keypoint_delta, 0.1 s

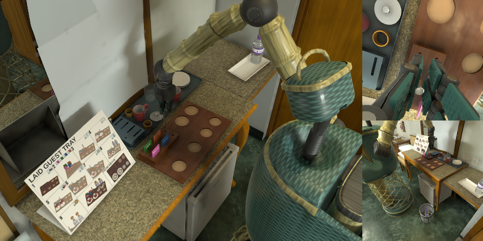R -64 1236 1197, 1 100 0, 85 -1 -53, 11. Base. Camera 2178, 0 74 68, 100 0 0

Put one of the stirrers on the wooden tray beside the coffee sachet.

R507516501509499495489500506 B500500500
